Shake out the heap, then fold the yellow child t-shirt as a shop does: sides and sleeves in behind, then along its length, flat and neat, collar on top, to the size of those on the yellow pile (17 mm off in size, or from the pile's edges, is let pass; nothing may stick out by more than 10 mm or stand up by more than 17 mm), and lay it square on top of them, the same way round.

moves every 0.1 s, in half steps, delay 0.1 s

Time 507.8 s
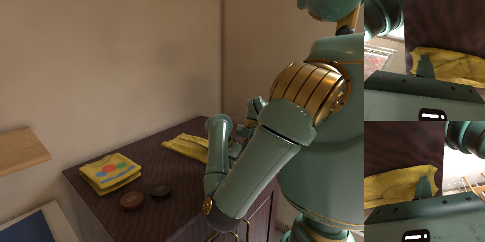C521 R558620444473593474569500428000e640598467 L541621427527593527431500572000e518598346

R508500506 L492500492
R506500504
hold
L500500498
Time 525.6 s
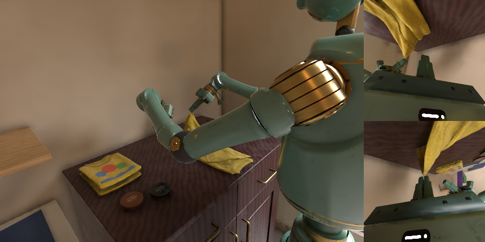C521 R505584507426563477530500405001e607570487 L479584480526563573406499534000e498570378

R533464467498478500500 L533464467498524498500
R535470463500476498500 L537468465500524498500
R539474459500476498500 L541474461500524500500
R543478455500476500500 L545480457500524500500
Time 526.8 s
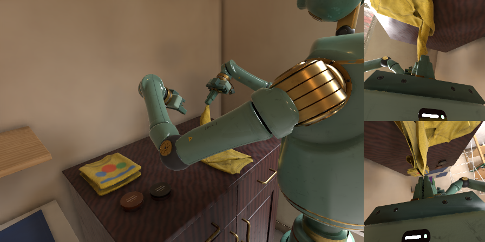C521 R524571488441564451564500423001e618568493 L498571461551563558425499567000e492569368

L488518506490506510540
L474536515482514520540
L466546519479516527540
L464546519477516527540
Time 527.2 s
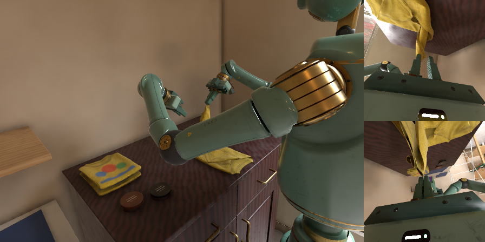C521 R524571488441564451564500423001e618568493 L495575463549570551429499570033e492565372

L464546515477516529540
L464544515479516529517
L462544517479516529500
L464540517479514527500
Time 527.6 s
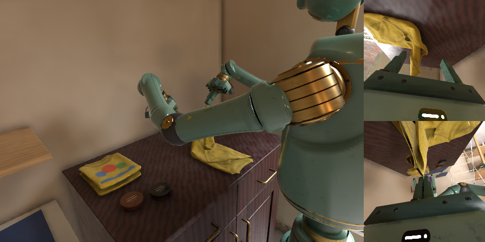C521 R524571488441564451564500423001e618568493 L488585466540585533438498579087e494557384

L478526509486508516500
hold
L498500498500500504500
hold
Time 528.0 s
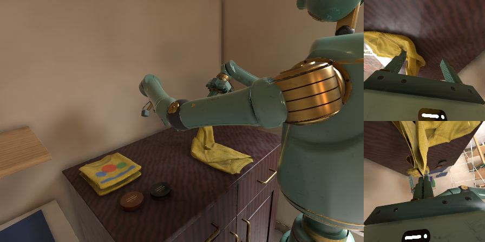C521 R524571488441564451564500423001e618568493 L483591469532592522444500583087e497552392

hold
hold
hold
hold
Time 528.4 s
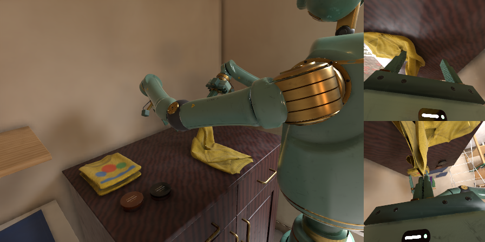C521 R524571488441564451564500423001e618568493 L483591469531593522444499583087e497552392

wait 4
L513510522500496498467
L525522545502492498500
L531530559502492498500
L529530559502490498500
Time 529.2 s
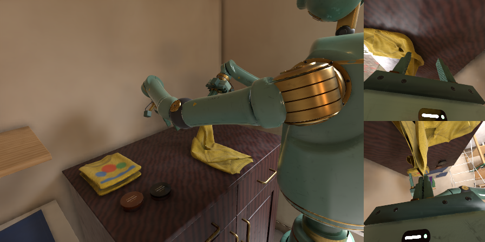C521 R524571488441564451564500423001e618568493 L485593473531592523442499581054e500551396

L529528559502490498500
L525524547504490498500
L517512526e539464535
L504504508
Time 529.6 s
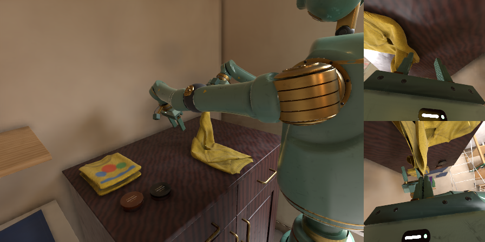C521 R524571488441564451564500423001e618568493 L491599485532591526437500577054e511543408

L500500502500500502500
hold
L500498500
L500498500
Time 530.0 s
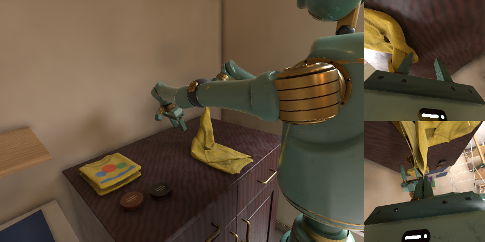C521 R524571488441564451564500423001e618568493 L492600485531591527436499577054e513540410

hold
L500500500500500500522
R510504508 L504498500500498500500e486522490
R523512523502502498500 L510496500498494502500e475552473
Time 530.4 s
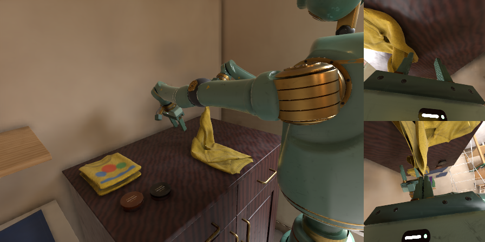C521 R524571488441564451564500423001e618568493 L492600486531591527436499577058e514540410

R531518533504504496500 L514498496496490502500e473558467
R533518535504504494500 L516496496496490502500
R533518537504502494500 L516498496496490502500
R533518537504502496500 L516496496498490502500
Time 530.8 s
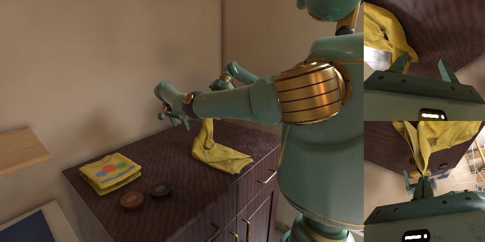C521 R529574493441566453563500422001e623569494 L494599486528592527432499573076e509550405

R529520533504502496500 L518498498498492502500
R527522529504504494500 L518498500496492502500
R525522527504504494500 L520500504496492502500
R525524527504502494500e512506498 L520500504496494502500
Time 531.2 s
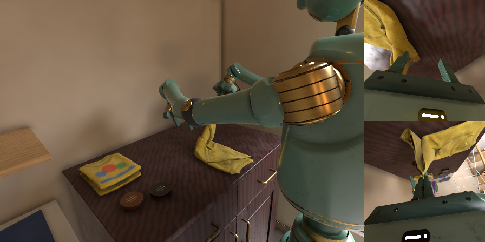C521 R536579501443570456561500421001e627568496 L497599485524593527427500568076e508554402

R525524527504502496500 L520498504496494502500
R523524525504502496500 L520498504498494502500
R523522525504502494500 L520498504498492504500
R523522525504502494500 L520498504496492504500
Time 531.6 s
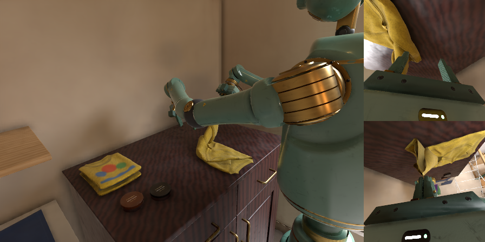C521 R541584507445573459559500420002e630569496 L502599486522594526424500564076e509555403

R523526525506504494500 L520500504496494502500
R523532525506504494500 L520502504496494502500
R523536523506502494500 L518504506496494502500
R521538524504502494500 L518504506496494502500
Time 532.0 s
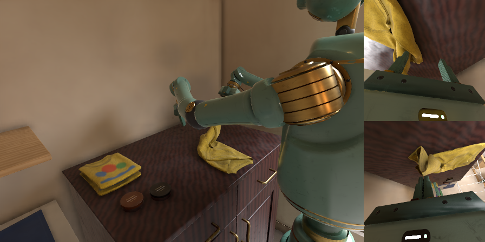C521 R545590513447576463558500418002e632570496 L505599487518595524420500560076e511556403

R521536524504504494500 L518502506496494504500
R521536524506504494500 L520502506496494504500
R516526516504502494500 L514500504
R508512508 L506500500498498500500
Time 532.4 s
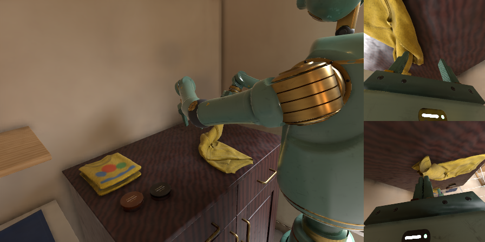C521 R549598518450580466556500417002e634571495 L509600489515596522418500557076e513556405

hold
hold
hold
L502498500
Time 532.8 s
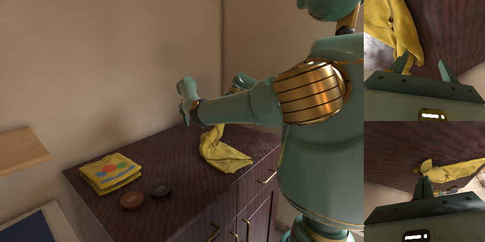C521 R550599519451581467556500417002e634571495 L510600489514597521417500556076e514555406

hold
hold
Re502510502 Le496510500
Re502514506 Le492516500
R500498500e502518508 L500498500e490520500
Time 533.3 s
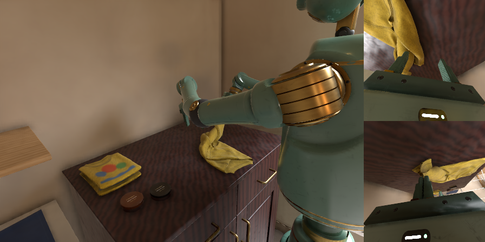C521 R550599519451581467556500417002e634572495 L510600489515597521417500556076e513556406

Re502516510 L498494500e488520500
R500496498e504520512 Le486524502
Re504522514 Le486528502
Re504524516 Le484530504
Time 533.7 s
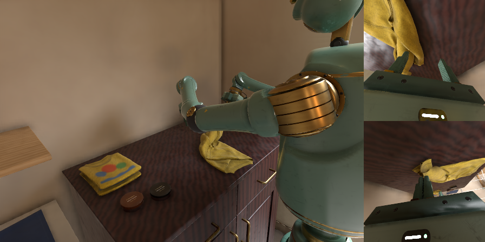C521 R550599519451581467556500417002e635575498 L510600489514597521417500556076e511560406

Re502524518 Le484530506
Re502526518 L502498500500500500500e482530506
Re502526520 Le482528506
R500498500500500500500e500526520 Le482528508
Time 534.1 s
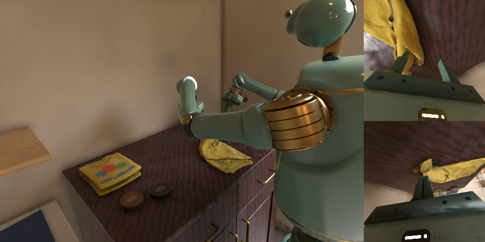C521 R550599519451581467556500417002e635581502 L510600489514597522417500556076e508567407

R500498500e500524520 Le482526508
Re500522518 Le484524508
Re500520516 L500500498e486522508
Re500518516 Le486520508
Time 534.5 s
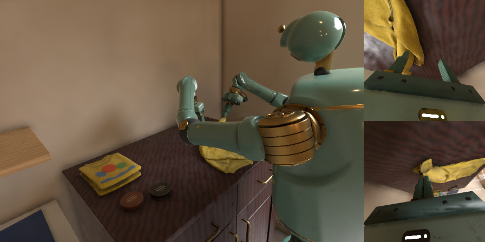C521 R550599519451581467556500417002e635586506 L510600489514597522417500556076e504573409

R500500500e500516514 Le486516508
Re500514512 L500500500e488512506
R502500498 Le492510504
R502500498
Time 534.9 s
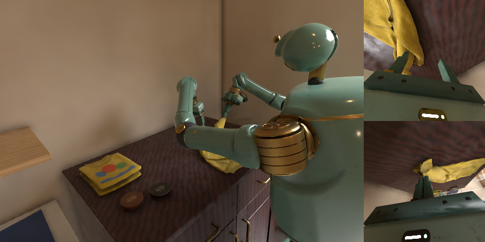C521 R550599519451581467556500417002e635589509 L510600489514597522417500556076e501576410

L502500498
hold
hold
hold
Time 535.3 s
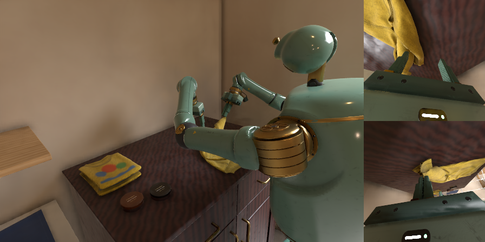C521 R550599519451581467556500417002e635589509 L510600489514597522417500556076e500577411

hold
hold
L515512526504494498460
L527524553508486494460
L536530565508484494470
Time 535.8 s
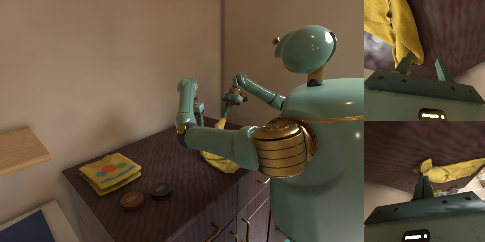C521 R550599519451581467556500417002e635589509 L512602492515596524416500554044e502577412

L536528565510484494500
L534526565510484494500
L531526561510484494500
L525526545506488496500
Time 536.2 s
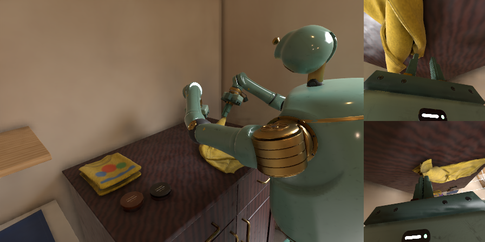C521 R550599519451581467556500417002e635589509 L519608506517594530410502544030e512577419

L515528528
L510526518500496500500
L508526516498496502500
L510526518496496500500
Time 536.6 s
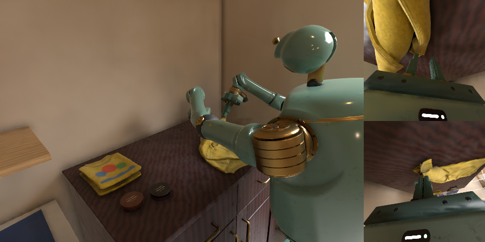C521 R550599519451581467556500417002e635589509 L521613511517593532408503540030e519575423

L510526516e538476519
hold
L502504504500498502500
L498498500
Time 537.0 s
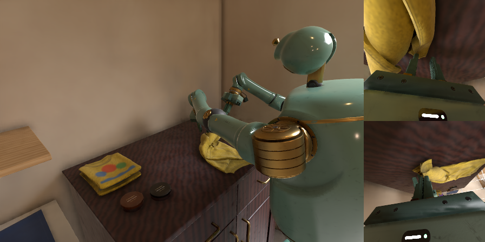C521 R550599519451581467556500417002e635590510 L523618515516594530408504538030e526571426

hold
hold
hold
hold
hold
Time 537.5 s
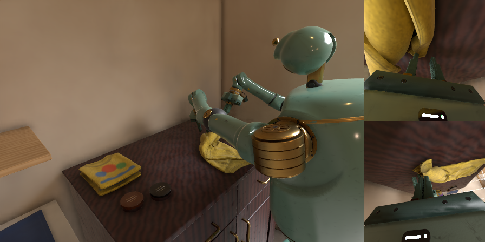C521 R550599519451581467556500417002e635590510 L523618515516594530407503537030e526570426

L500506500
L500512500
L502516498
L502516498
L500516498
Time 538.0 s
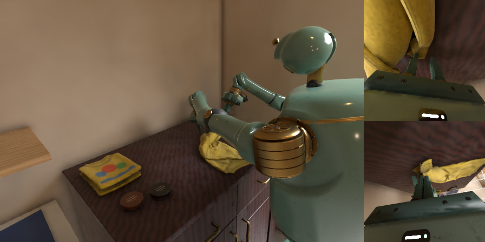C521 R550599519451581467556500417002e635590510 L523620515516594530407503537030e526571426

L500514500
L502508500
hold
L500502498
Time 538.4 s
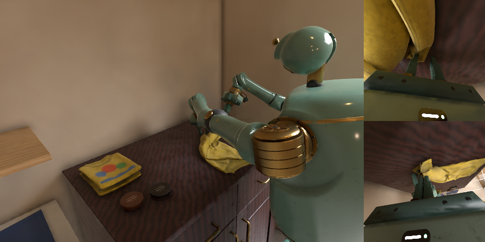C521 R550599519451581467556500417002e635590510 L523623515516594530407503537030e527571426

hold
hold
L502502498500500500497
L506502496
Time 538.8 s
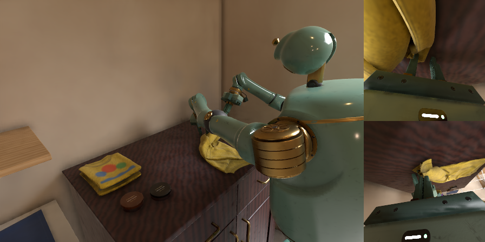C521 R550599519451581467556500417002e635590510 L523623515516594530407503537029e527572426

L506500496500500500497
L506502496500500500497
L508502496500500500497
L508502496500500500497
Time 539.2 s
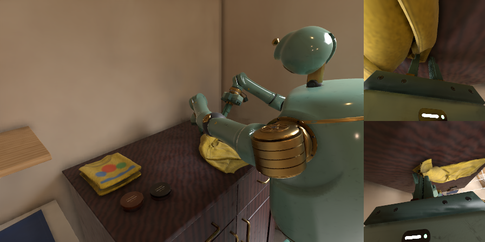C521 R550599519451581467556500417002e635590510 L524623514516594531407504537023e525574425

L506502496500500500497
L506502496500500500497
L506502496500500500497
L506500496500500500497
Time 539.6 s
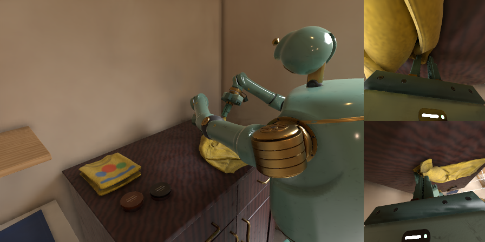C521 R550599519451581467556500417002e635590510 L526623514516594531407504537017e524577425

L504502498500500500497
L502502498500500500497
L502500498500500500497
L500502500500500500497
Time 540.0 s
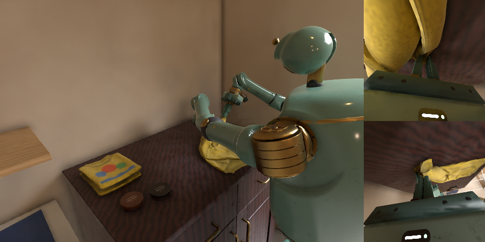C521 R550599519451581467556500417002e635590510 L527623513516594531407504537011e523578424

L500502500
L500500500500500502497
hold
L500500500500500500500
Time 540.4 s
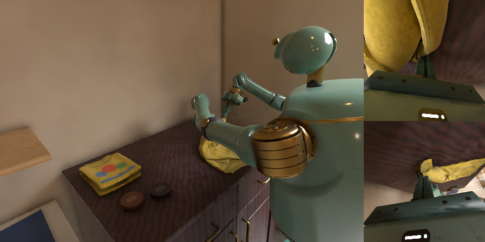C521 R550599519451581467556500417002e635590510 L527623513516594531407504537002e524578424

hold
hold
L498494498502500500490
R498498500500502500500 L496484494506498500500
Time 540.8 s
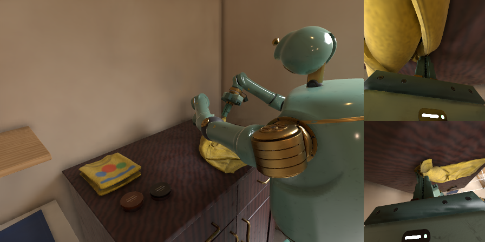C521 R550599519451581467556500417002e635590510 L527623513516594531407504537002e524578424

R498498500500504500500 L494478490508496500500
R498496498502504500500 L492474488508496500500
R498496500502504500500 L492474488508496500500
R498496500 L494474488508498500500
